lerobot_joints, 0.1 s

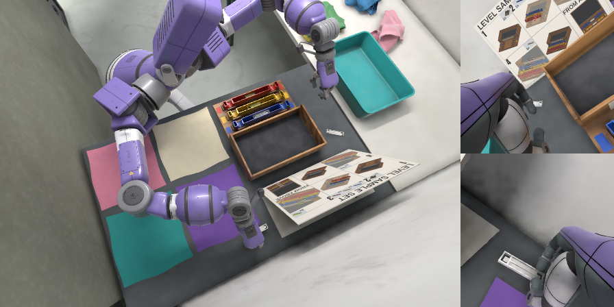R joints 139 44 -97 86 61 -77 72, 688 -251 29, 2 0 -100, 89 -45 2, 6, tips 18 32 107, 18 60 108, 6 45 64, -10 42 58. L joints -5 113 59 95 107 -63 -5, 576 323 132, 2 5 -100, -88 48 0, 14, tips 17 -26 106, 17 -67 108, 6 -44 74, -10 -40 66. Torso joints 210. Base. Camera 599 -318 933, -16 27 -95, 80 60 4
{"right_j1.pos": 139.3, "right_j2.pos": 43.5, "right_j3.pos": -97.0, "right_j4.pos": 85.5, "right_j5.pos": 61.4, "right_j6.pos": -77.0, "right_j7.pos": 72.5, "right_grip.pos": 6, "right_thumb_x.pos": 18.0, "right_thumb_y.pos": 31.7, "right_thumb_z.pos": 106.9, "right_index_x.pos": 18.4, "right_index_y.pos": 60.2, "right_index_z.pos": 108.0, "right_middle_x.pos": 6.5, "right_middle_y.pos": 44.7, "right_middle_z.pos": 64.3, "right_ring_x.pos": -9.8, "right_ring_y.pos": 41.9, "right_ring_z.pos": 57.7, "left_j1.pos": -5.4, "left_j2.pos": 113.0, "left_j3.pos": 59.0, "left_j4.pos": 95.2, "left_j5.pos": 107.0, "left_j6.pos": -63.1, "left_j7.pos": -4.5, "left_grip.pos": 15, "left_thumb_x.pos": 17.0, "left_thumb_y.pos": -26.1, "left_thumb_z.pos": 106.5, "left_index_x.pos": 17.1, "left_index_y.pos": -67.2, "left_index_z.pos": 108.1, "left_middle_x.pos": 6.5, "left_middle_y.pos": -43.8, "left_middle_z.pos": 73.9, "left_ring_x.pos": -10.0, "left_ring_y.pos": -40.2, "left_ring_z.pos": 66.0, "t1.pos": 209.6, "forward.pos": 0.0, "left.pos": 0.0, "turn_left.pos": 0.0}

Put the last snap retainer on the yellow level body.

{"right_j1.pos": 140.0, "right_j2.pos": 43.8, "right_j3.pos": -96.7, "right_j4.pos": 86.8, "right_j5.pos": 61.8, "right_j6.pos": -78.2, "right_j7.pos": 72.8, "right_grip.pos": 0, "right_thumb_x.pos": 18.2, "right_thumb_y.pos": 34.9, "right_thumb_z.pos": 105.0, "right_index_x.pos": 19.1, "right_index_y.pos": 56.0, "right_index_z.pos": 106.2, "right_middle_x.pos": 6.5, "right_middle_y.pos": 44.7, "right_middle_z.pos": 64.2, "right_ring_x.pos": -9.7, "right_ring_y.pos": 41.2, "right_ring_z.pos": 58.4, "left_j1.pos": -5.4, "left_j2.pos": 112.9, "left_j3.pos": 59.0, "left_j4.pos": 95.2, "left_j5.pos": 107.0, "left_j6.pos": -63.2, "left_j7.pos": -4.5, "left_grip.pos": 15, "left_thumb_x.pos": 17.0, "left_thumb_y.pos": -26.1, "left_thumb_z.pos": 106.5, "left_index_x.pos": 16.9, "left_index_y.pos": -67.9, "left_index_z.pos": 108.3, "left_middle_x.pos": 6.5, "left_middle_y.pos": -44.0, "left_middle_z.pos": 73.4, "left_ring_x.pos": -10.0, "left_ring_y.pos": -40.2, "left_ring_z.pos": 66.1, "t1.pos": 209.7, "forward.pos": 0.0, "left.pos": 0.0, "turn_left.pos": 0.0}
